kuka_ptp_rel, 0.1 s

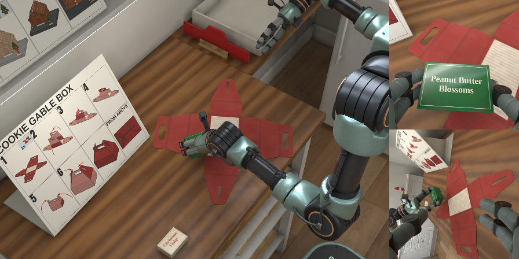R joints 23 11 74 70 -88 79, 569 -124 1066, 14 85 -50, 27 -52 -81, 69, tips 0 -44 146, 12 42 146, -12 42 146. L joints -8 9 103 25 -57 64, 511 220 952, 59 -25 -77, -40 -91 -1, 78, tips 0 51 145, 12 -45 147, -12 -45 147. Torso joints 906. Base. Camera -205 1026 2280, 44 -48 -76, -74 -67 0

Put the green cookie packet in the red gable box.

R: GRIP(69.5)
L: PTP_REL {A1 0.94, A2 -1.39, A3 -0.76, A4 1.17, A5 -1.67, A6 -4.57}
L: GRIP(63.3)
